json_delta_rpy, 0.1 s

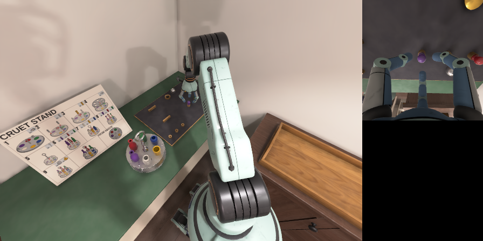R 430 -400 870, -1 -1 -100, -46 -89 1, 49, tips 0 -33 147, 28 16 146, -28 16 146. Base. Camera 23 153 1504, 41 -47 -78, -76 -65 0

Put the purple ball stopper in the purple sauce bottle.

{"arm": {"position": {"x": 0.2, "y": 1.6, "z": -9.9}, "rotation": {"roll": 0.4, "pitch": -0.4, "yaw": 0.0}, "grip": 0.28}}
